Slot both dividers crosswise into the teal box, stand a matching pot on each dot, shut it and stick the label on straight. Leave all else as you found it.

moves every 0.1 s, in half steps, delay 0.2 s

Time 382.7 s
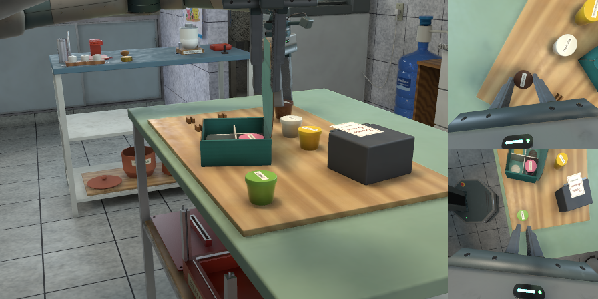C519 R513543441500598519600499503016e469489355 L536580578509599495450500413052e444508586

L439444448500484500500
L422460427500480500500
L404474409500474500500
L398482398500470500500e458460535
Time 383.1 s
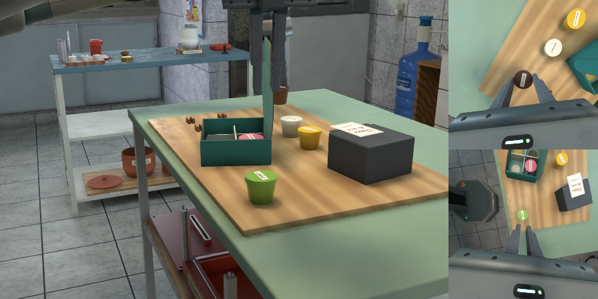C519 R512542441500598519600499503016e469489355 L531569574509599495454500411052e440500590

L401484388498468500500
L415486383498466500500
L435488376498466502500
L456492372498466502500e531472454
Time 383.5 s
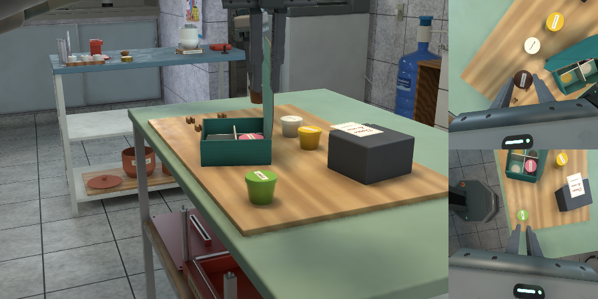C519 R512542441500598519600499503016e469489355 L516566558511599498468501405052e432492597

L479496375498468502500
L495502386498470500500
L506510405500476500500
L512514427500482500500
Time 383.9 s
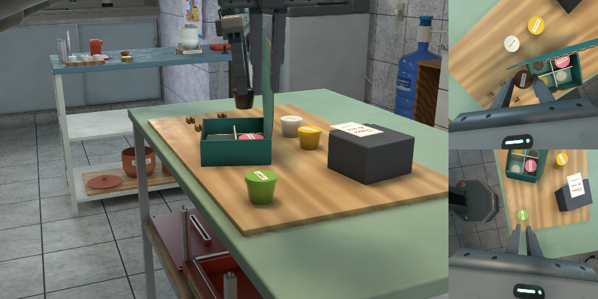C519 R512542441500598519600499503016e469489356 L508564538511599499487501401052e435487592

L509514451500488500500
L504512474
L501506488
hold
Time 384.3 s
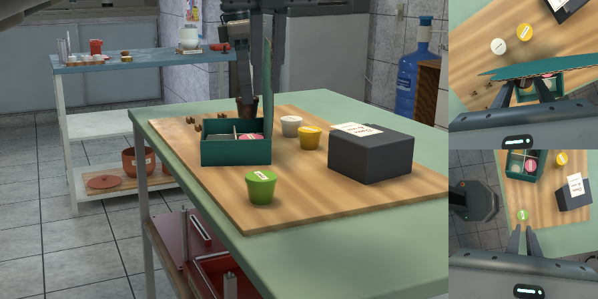C519 R513543441500598519600499503016e469489356 L510567525511599501499501400052e441487583

L500498500498500500500
L498498500
hold
hold
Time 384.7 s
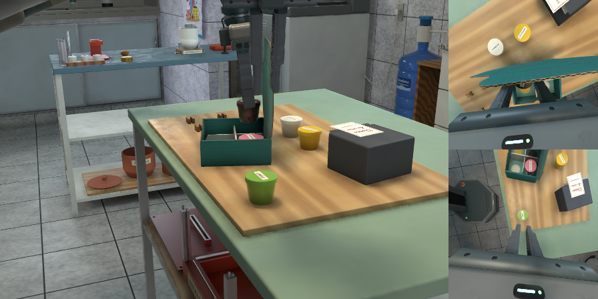C519 R512542441500598519600499503016e469489355 L510568523511599501500501400052e442487582

hold
hold
L498498502
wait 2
L498506502
L498518502
L498538502e510520495
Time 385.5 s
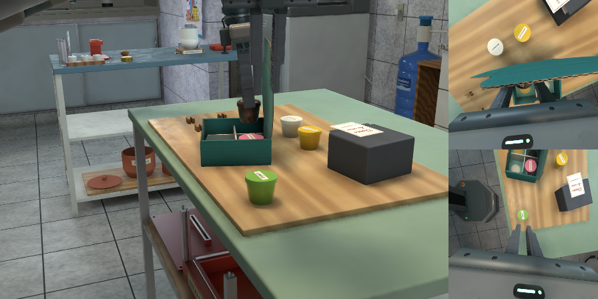C519 R513542441500598520600499503016e469489355 L510568523510599500500500400052e442488582

L498556500e512526495
L498562500
L498558500
L498542500
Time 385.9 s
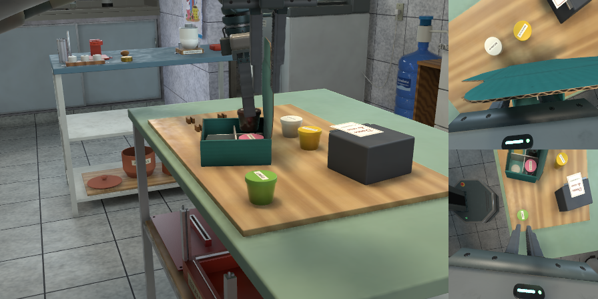C519 R512542441500598520600499503016e469489355 L510574524510599500500500400052e443490582

L498528500
hold
hold
hold
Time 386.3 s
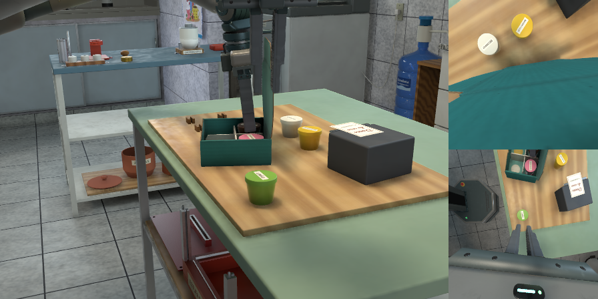C519 R513542441500598519600499503016e469489355 L511582524510599500500500400052e444494582

hold
L496498502500500500505
hold
hold
hold
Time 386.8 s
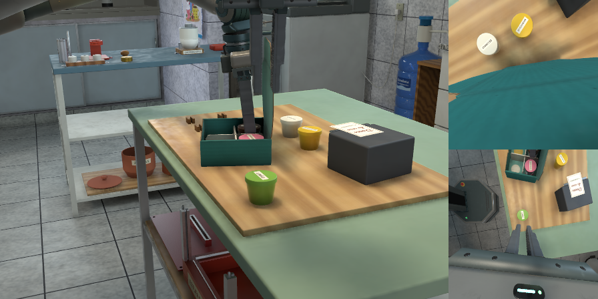C519 R512542441500598520600499503016e469489355 L510582523510599500500500400057e444494582

L498494500
L498484500
L498466504
L497446510500502500500
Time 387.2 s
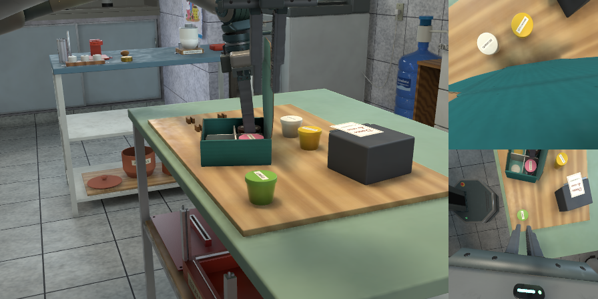C519 R513542441500598520600499503016e469489355 L510582524510599500500500400057e444494582

L496438528500506500500
L491442555500512502500e472478530
L489458587500518504505e463490546
L487474617500524506500e455502559
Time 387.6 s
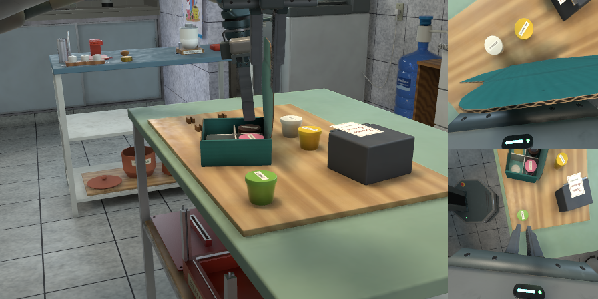C519 R512542441500598520600499503016e469489355 L510574526510599500498500400057e443491583

L494490633500530506500e458518561
L506496634502534506500e467524548
L527500621502536506500e489528523
L550500605502536508500e514528493
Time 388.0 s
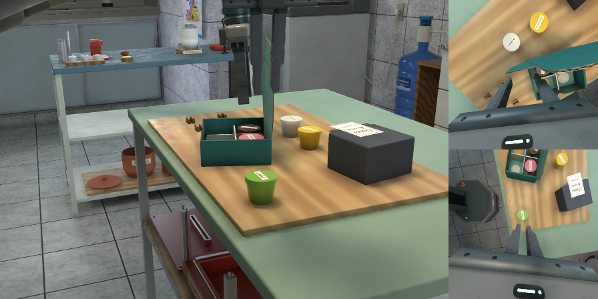C519 R512542441500598520600499503016e469489355 L509570544507600499484500401062e436490592

L571502576502536508500
L587504545504534506500
L591508507504530504500
L588510471504524502500
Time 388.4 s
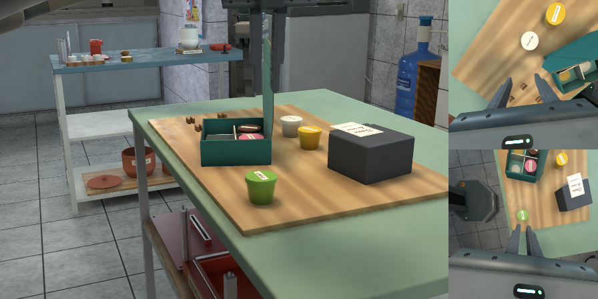C519 R512542441500598519600499503016e469489355 L517570560503600498465499406062e435494594

L575514441504518502500
L559518420504512500500
L541522415502508500500e553520409
L525526422
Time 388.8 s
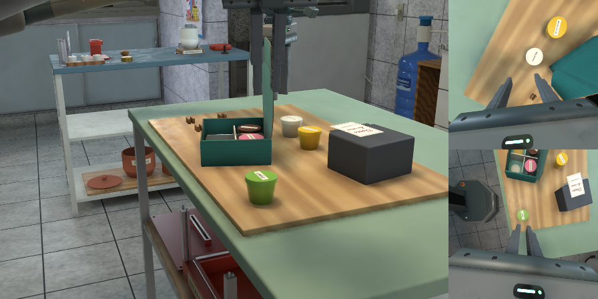C519 R513542441500598519600499503016e469489355 L531572557500600499453499412062e447500580

L515524441
L508518461
L503512480
hold
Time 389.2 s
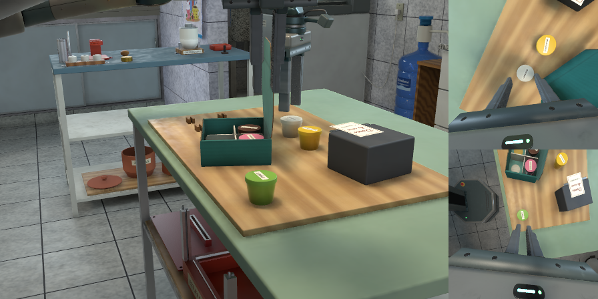C519 R512542441500598520600499503016e469489355 L536576545500600500450500413062e453502568

hold
hold
hold
L496504500
L498510500
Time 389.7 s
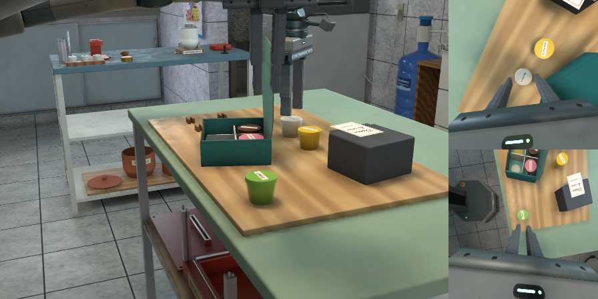C519 R512542441500598520600499503016e469489355 L537578543500600500450500413062e454503567

L498520500
L498526500
L498526500
L498518500
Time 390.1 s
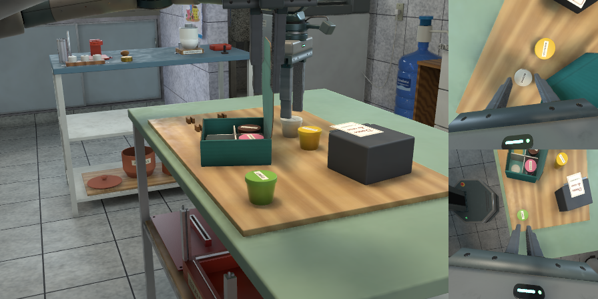C519 R512542441500598520600499503016e469489355 L537580543500600500450500413062e455504567

L498510500
hold
hold
hold
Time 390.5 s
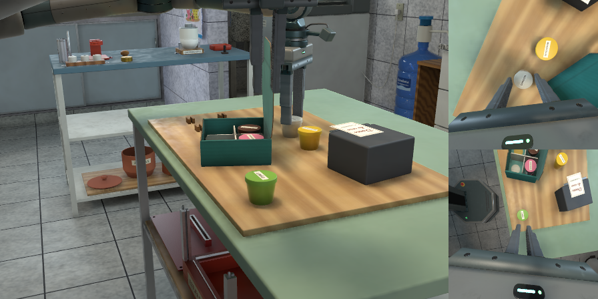C519 R513542441500598520600499503016e469489355 L537583543500600500450500413062e455506567

L496498500500502500497
hold
hold
L498498500500500500497
hold
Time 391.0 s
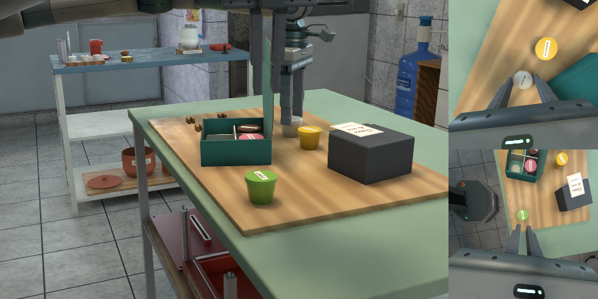C519 R512542441500598520600499503016e469489355 L537583542500600500450500414059e455506567

L498498500500500500497
hold
L496498502500500498497
hold
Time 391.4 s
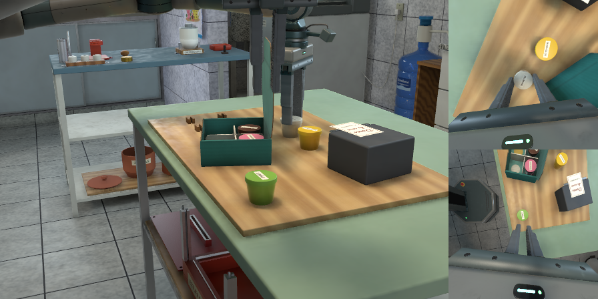C519 R513542441500598520600499503016e469489355 L537583542500600500450500414053e455507566

hold
hold
hold
L498488500
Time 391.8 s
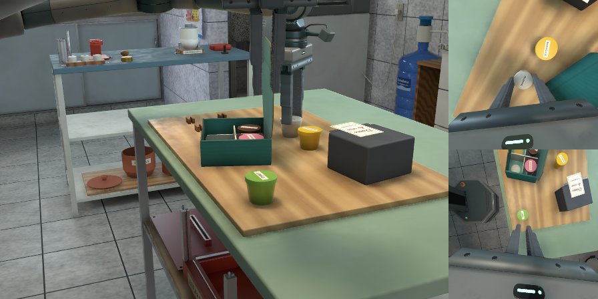C519 R512542441500598520600499503016e469489355 L537583543501600500450500414052e455506567

L496474500
L496448504
L495428512
L490422533500498500500
L483426555500496500500e485462519
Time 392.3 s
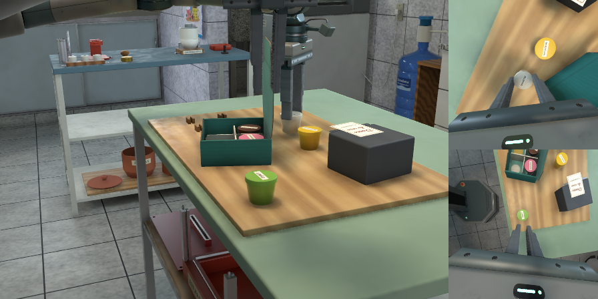C519 R513543441500598520600499503016e469489355 L537579543501600500450500413052e454505567

L464442576500492502500
L447454585500490500500
L422466573500486500500
L405472554500482500500
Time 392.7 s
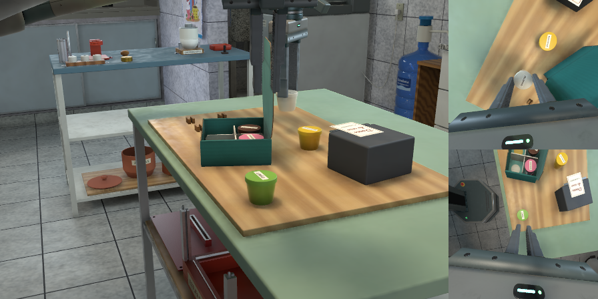C519 R513543441500598520600499503016e469489355 L534568551500600500452500412052e451498571

L395476512500478500500e435466582
L392480474500474502500
L400486432500474502500
L412492403500472502500
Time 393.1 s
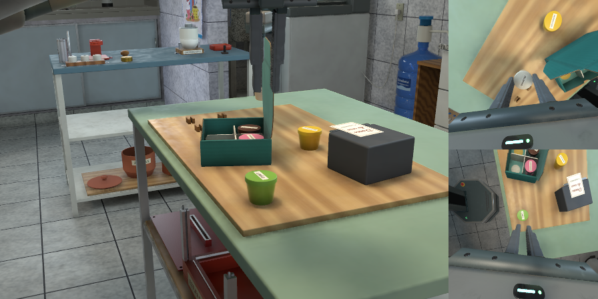C519 R512542441500598519600499503016e469489355 L520564559501600500461501408052e440493588

L427498376498472502500e505478484
L439502357498472502500e524474459
L445504347498472502500
L449504345498472502500
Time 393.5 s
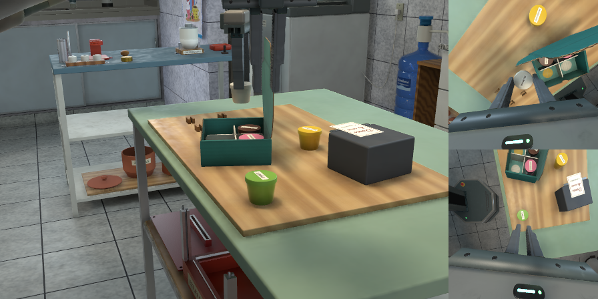C519 R512542441500598519600499503016e469489355 L506563544501600501476501403052e435488592

L451506355498474502500
L456508368498476500500e540486432
L464514392500482500500e534490438
L471518416500486500500e529496448
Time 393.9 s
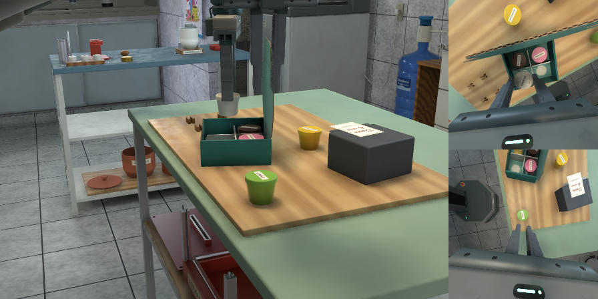C519 R513542441500598519600499503016e469489356 L498564520500600500491500400052e440484583

L479518445498490500500e522504465
L486514469498494500500
hold
hold
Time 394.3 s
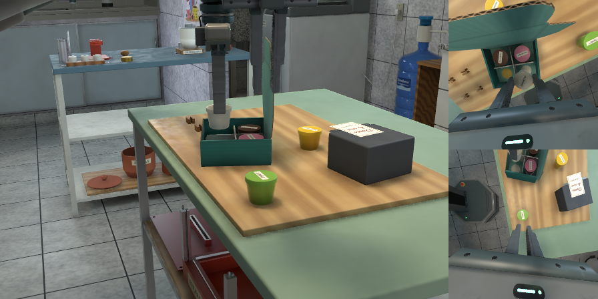C519 R513542441500598520600499503016e469489356 L494567506500600501500501400052e445482574

L498500500
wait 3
L498506502
L498518502
L498540502
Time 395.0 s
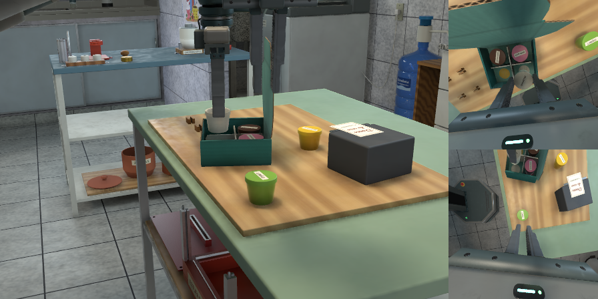C519 R513542441500598520600499503016e469489355 L494568505500600500500500400052e446482573

L500556502
L500562502
L500560502
L498544500
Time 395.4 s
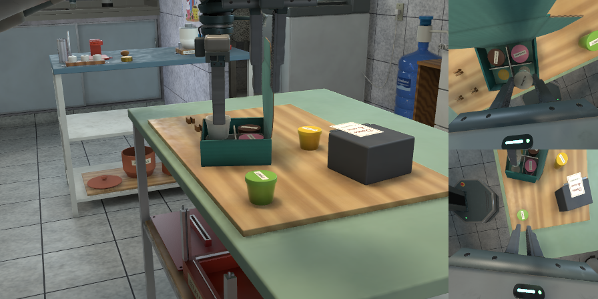C519 R512542441500598520600499503016e469489355 L494573505500600500500500400052e447485573

L498528500
L498512500
hold
hold
